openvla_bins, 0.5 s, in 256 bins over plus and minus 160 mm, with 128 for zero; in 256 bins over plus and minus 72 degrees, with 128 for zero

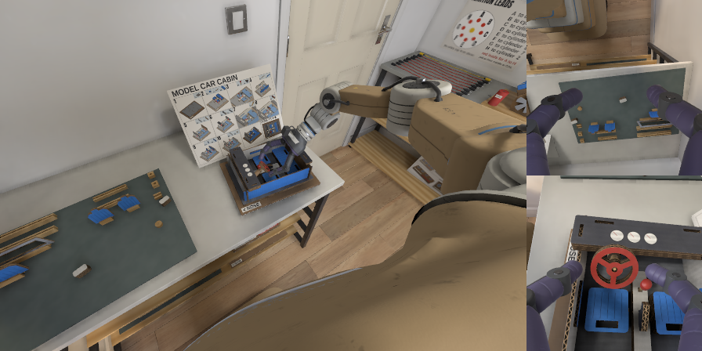R 13 -37 693, -73 61 30, -42 -75 51, 59, tips 0 -38 146, 0 37 146. L -339 162 58, -1 62 78, -87 38 -31, 60, tips 0 39 146, 0 -38 146. Base. Head -31 52. Camera 649, 0 -62 -78

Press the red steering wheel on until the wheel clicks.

134 122 125 123 132 129 121 128 128 128 128 128 128 128 128 128 128 128 128 122 128 128 128 128 128 128 128 128 128 128 128
